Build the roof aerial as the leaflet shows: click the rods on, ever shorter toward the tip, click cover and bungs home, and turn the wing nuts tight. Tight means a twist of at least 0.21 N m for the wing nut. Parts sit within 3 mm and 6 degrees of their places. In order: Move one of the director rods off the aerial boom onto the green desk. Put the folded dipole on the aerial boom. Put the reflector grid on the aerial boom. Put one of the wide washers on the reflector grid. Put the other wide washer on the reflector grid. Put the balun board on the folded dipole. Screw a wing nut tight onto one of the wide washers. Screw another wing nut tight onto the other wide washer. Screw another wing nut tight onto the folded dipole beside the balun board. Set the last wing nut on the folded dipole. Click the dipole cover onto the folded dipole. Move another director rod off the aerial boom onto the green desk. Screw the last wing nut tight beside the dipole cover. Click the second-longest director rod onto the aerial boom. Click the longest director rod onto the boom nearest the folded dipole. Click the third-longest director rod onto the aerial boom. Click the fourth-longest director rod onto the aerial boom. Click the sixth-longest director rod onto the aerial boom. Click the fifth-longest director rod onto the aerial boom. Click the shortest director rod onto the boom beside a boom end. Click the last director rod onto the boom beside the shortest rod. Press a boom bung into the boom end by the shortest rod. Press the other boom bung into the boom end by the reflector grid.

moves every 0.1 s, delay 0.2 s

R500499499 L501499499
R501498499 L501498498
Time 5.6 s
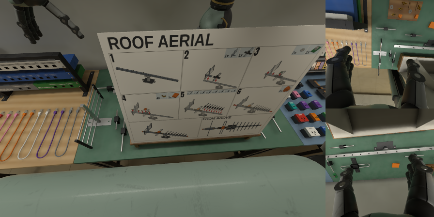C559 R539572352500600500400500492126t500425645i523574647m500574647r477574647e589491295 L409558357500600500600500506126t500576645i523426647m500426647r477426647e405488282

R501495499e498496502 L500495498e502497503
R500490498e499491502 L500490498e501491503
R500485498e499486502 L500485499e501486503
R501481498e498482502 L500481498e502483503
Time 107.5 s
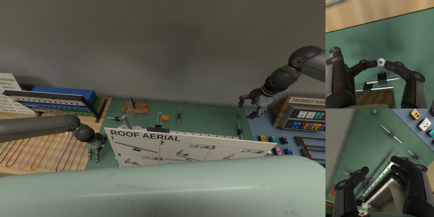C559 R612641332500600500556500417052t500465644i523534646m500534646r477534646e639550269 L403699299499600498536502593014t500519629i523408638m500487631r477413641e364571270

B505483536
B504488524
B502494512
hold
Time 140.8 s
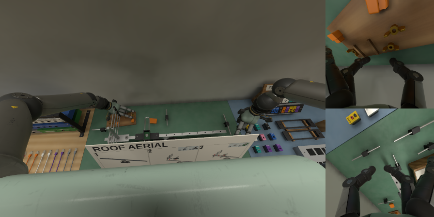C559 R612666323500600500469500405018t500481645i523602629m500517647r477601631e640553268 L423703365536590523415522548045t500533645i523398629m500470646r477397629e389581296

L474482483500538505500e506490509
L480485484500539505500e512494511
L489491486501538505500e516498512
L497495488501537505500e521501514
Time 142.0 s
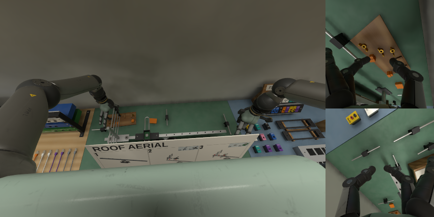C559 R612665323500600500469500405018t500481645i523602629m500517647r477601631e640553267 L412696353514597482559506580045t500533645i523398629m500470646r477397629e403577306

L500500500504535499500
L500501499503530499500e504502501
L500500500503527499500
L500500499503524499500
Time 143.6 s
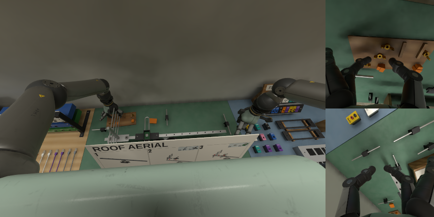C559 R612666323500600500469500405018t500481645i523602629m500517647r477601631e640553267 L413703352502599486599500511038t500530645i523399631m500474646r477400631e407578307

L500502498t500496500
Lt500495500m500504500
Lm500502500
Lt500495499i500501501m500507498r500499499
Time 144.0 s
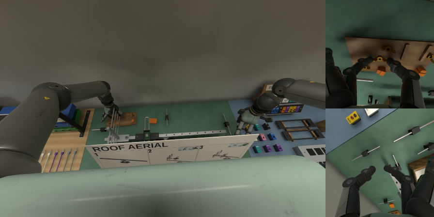C559 R612666323500600500469500405018t500481645i523602629m500517647r477601631e640553267 L413706352502599486599500511030t500525645i523398629m500477647r477399631e409581307

Lt500492498i500503503m500513496r500502502
L499498498t500489497i500505505m500517494r500506505
L499492498i500506505r500508506
L497485497t500488496i500506505m500517494r500508506
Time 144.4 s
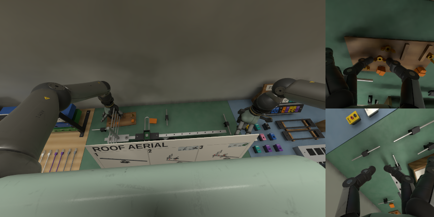C559 R612666323500600500469500405018t500481645i523602629m500517647r477601631e640553267 L413706352502599486599500511027t500524645i523399630m500478646r477400632e409581307

L492480489500497500500i500506505r500507505
L487478479500492500500i500507505r500507504
L483478472500484499500i500507505r500506504
L480478467500476499500i500506504r500506503
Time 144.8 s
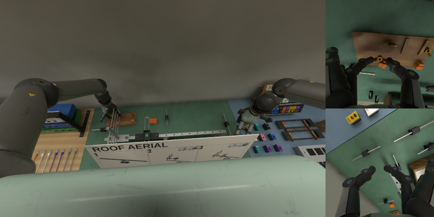C559 R612666323500600500469500405018t500481645i523602629m500517647r477601631e639553267 L411699349502599486599500514027t500523645i523405636m500479646r477409638e402576306

L479476461500469500500i500506503r500506503
L482474456500465500500
L493472455500463499500i500504502r500505502
L505470454499461499500i500505503r500505502
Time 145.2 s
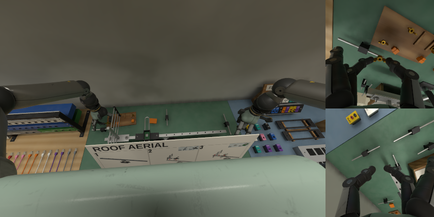C559 R612666323500600500469500405018t500481645i523602629m500517647r477601631e640553267 L404689335507599488586500551026t500523645i523414641m500479646r477417643e381568293

L517472459499463499500i500506503
L525475465499466500500
L529479471500472500500
L528483475500479500500
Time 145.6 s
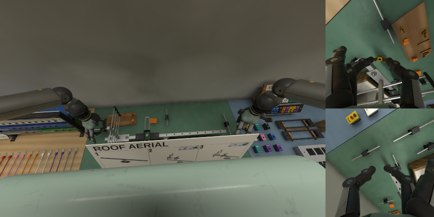C559 R612665323500600500469500405018t500481645i523602629m500517647r477601631e640553268 L407677317513599494546500589026t500523645i523420644m500479646r477422645e364562273

L523489478499487500500
L518496483499494499500
L510505490500498499500
L503511496
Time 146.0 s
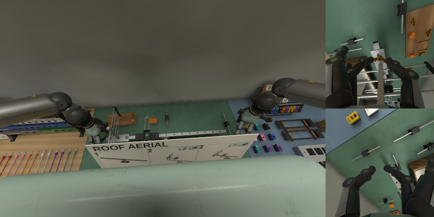C559 R612666323500600500469500405018t500481645i523602629m500517647r477601631e640553268 L418670307513599497521500598026t500523645i523421645m500479646r477422645e360561266

L500508498
hold
hold
hold
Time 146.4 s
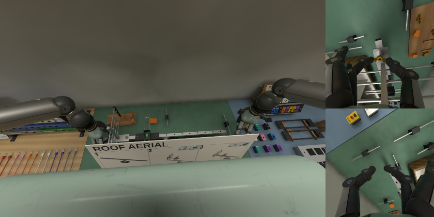C559 R612666323500600500469500405018t500481645i523602629m500517647r477601631e640553268 L420674306514599497520500598026t500523645i523421645m500479646r477422645e361563266

L499501500
L499503501
L499504501499500500500
L499503500
L499503499
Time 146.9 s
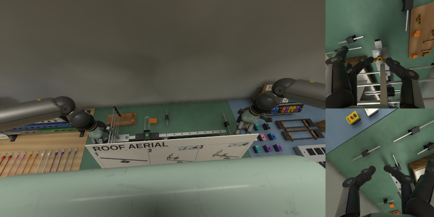C559 R612666323500600500469500405018t500481645i523602629m500517647r477601631e640553268 L419675306514599497520500598026t500523645i523421645m500479646r477422645e361563267

L500503499
L500502499
L500502499
L500503499
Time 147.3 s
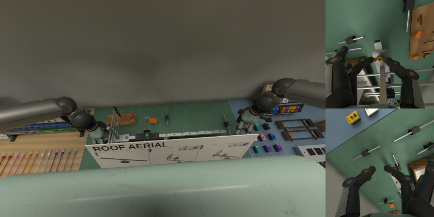C559 R612666323500600500469500405018t500481645i523602629m500517647r477601631e640553268 L419676306514599497520501598026t500523645i523421645m500479646r477422645e362564268

L500503499
L499502499
hold
hold
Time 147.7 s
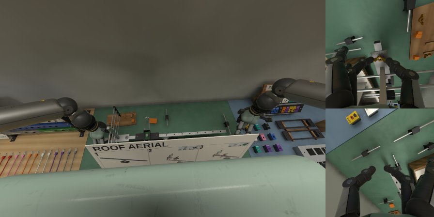C559 R612666323500600500469500405018t500481645i523602629m500517647r477601631e640553268 L419677306514599497520501598026t500523645i523421645m500479646r477422645e362565268

L500501499500508500500t500494498i500501500m500509497
L500502499500515500500t500499500i500501500m500501500
L500501499500517500500t500501500i500499500m500499500
L499500499500517500500i500499500e504497509
L500500499500513500500t500501500m500499500
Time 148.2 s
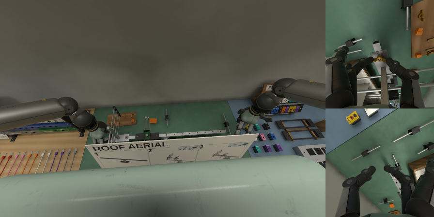C559 R612666323500600500469500405018t500481645i523602629m500517647r477601631e640553268 L419678306514599495530500595028t500523645i523422645m500478646r477422645e363565269

L499499499500509500500t500501500
L494498500497505502500t500505500m500496500
L489497500495502503500t500506500i500489494m500496500r500488494
L487498494496501503500t500505500i500484490r500486492
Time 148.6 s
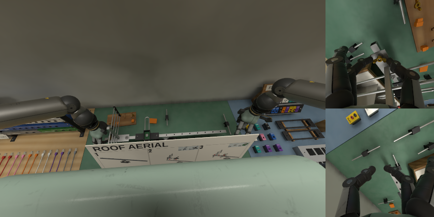C559 R612666323500600500469500405018t500481645i523602629m500517647r477601631e640553268 L419678306512599493548501588031t500525645i523421645m500476647r477422645e364564272

L489499489498500501500t500502500i500482488m500498500r500483490
L500500492i500487491r500485490
L511501496i500491493r500489492
L516500495i500494495
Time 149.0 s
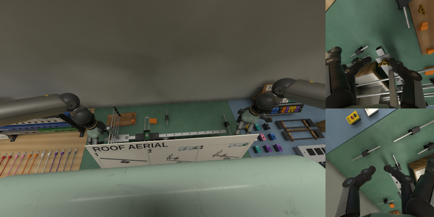C559 R612666323500600500469500405018t500481645i523602629m500517647r477601631e640553268 L414677304509599487550507587040t500531645i523408637m500473647r477410638e364563272

L516499490r500497497
L511498485r500498498
L503498481t500499500
L494498481t500498499
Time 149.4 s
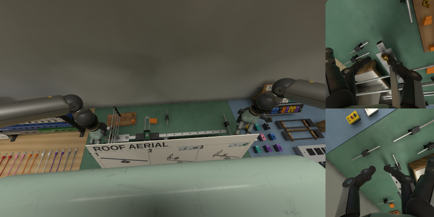C559 R612666323500600500469500405018t500481645i523602629m500517647r477601631e640553268 L420677302509599487549507587041t500531645i523398630m500472647r477399631e365565273

L488498484t500497499
L484498491t500496499
L482499499
L483500507t500496499
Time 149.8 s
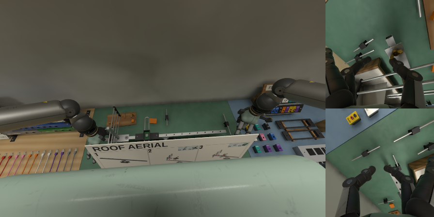C559 R612666323500600500469500405018t500481645i523602629m500517647r477601631e640553268 L418677296509599487550507587042t500532645i523398629m500472647r477398629e362564269

L486501513t500496499
L494502517
L501502518e508500517
L508502515t500502501
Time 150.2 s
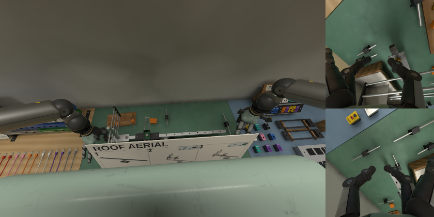C559 R612666323500600500469500405018t500481645i523602629m500517647r477601631e640553269 L412677298509599487550507586037t500527644i523398629m500472647r477398629e361563266

L513501512t500504502
L517501505t500506502
L518500497t500506502
L516499489t500506501
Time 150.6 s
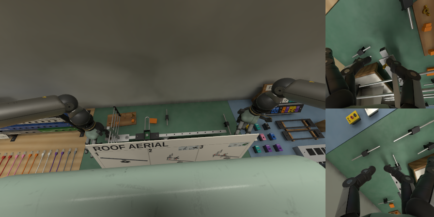C559 R612666323500600500469500405018t500481645i523602629m500517647r477601631e640553268 L414678304509599487550507587035t500525644i523398629m500472647r477398629e364563272

L512498483
L504497481t500503500
L496497481t500501500
L489498485t500498500
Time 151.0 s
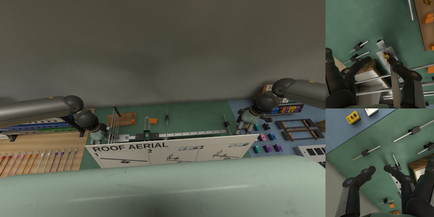C559 R612666323500600500469500405018t500481645i523602629m500517647r477601631e640553268 L420678301509599487549507587042t500532646i523398629m500472647r477398629e365565273

L484499490t500496500
L482499497t500495499
L482500504t500494499
L486501511t500494499
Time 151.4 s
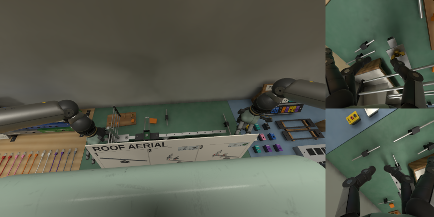C559 R612666323500600500469500405018t500481645i523602629m500517647r477601631e640553268 L417677295509599487550507587045t500535646i523398629m500472647r477398629e361564268

L491501517t500496499
L499502519
L506502518
L513501513
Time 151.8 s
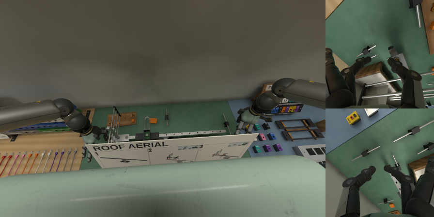C559 R612666324500600500469500405018t500481645i523602629m500517647r477601631e640553269 L412677299509599487550507586037t500527644i523398629m500472647r477398629e361563267

L517501507t500504501e509501517
L518500499t500505501
L517499492t500506502
L512498484
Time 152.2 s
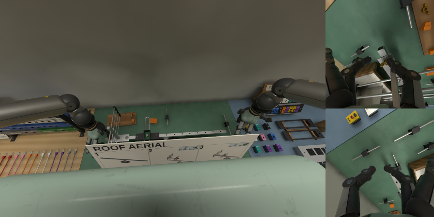C559 R612666323500600500469500405018t500481645i523602629m500517647r477601631e640553268 L416678304509599487549507587035t500525644i523398629m500472647r477398629e365564273

L506497481t500503501
L497497481
L491498484t500499500
L485499490t500497499
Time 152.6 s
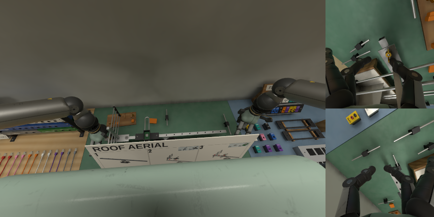C559 R612666323500600500469500405018t500481645i523602629m500517647r477601631e640553268 L420677299509599487549507587043t500532646i523398629m500472647r477398629e364564272

L482499496t500496499
L482500503t500495499
L484501510t500495499
L490501516t500496499
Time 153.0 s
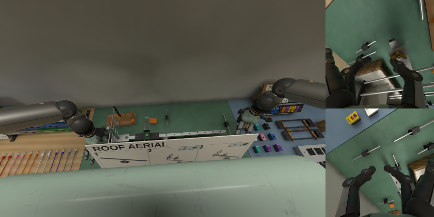C559 R612665323500600500469500405018t500481645i523602629m500517647r477601631e640553268 L416677295509599487550507586043t500533646i523398629m500472647r477398629e361563267

L497502519
L505502518
L512501514
L516501508t500503501
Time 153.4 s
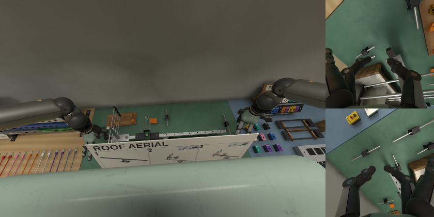C559 R612665324500600500469500405018t500481645i523602629m500517647r477601631e640553269 L412678301509599487550507586036t500526644i523398629m500472647r477398629e362563269

L518500501t500505501
L517499492
L514498485t500505501
L507498482t500503501
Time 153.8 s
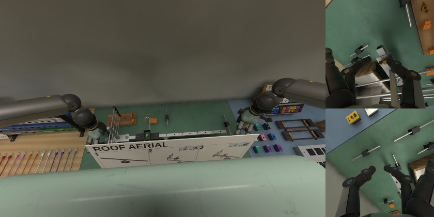C559 R612665323500600500469500405018t500481645i523602629m500517647r477601631e640553268 L417678304509599487549507587036t500526644i523398629m500472647r477398629e365565273

L500498480
L491498483
L485498488t500498500e494494489
L483499495t500496500
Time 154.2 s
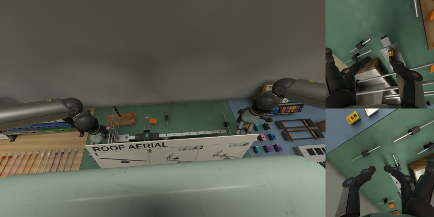C559 R612666323500600500469500405018t500481645i523602629m500517647r477601631e640553268 L420677298509599487549507587043t500533646i523398629m500472647r477398629e363565271

L482500502t500495499
L484501509t500495499
L488501515t500496499
L496501519
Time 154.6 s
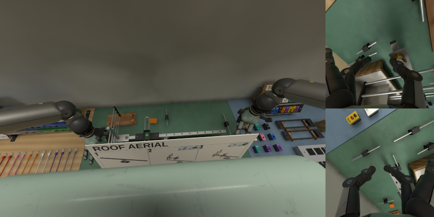C559 R612666323500600500469500405018t500481645i523602629m500517647r477601631e640553268 L414677295509599487550507586042t500532646i523398629m500472647r477398629e361563267

L502502520
L510501515
L515500510t500503501
L512500505t500504501
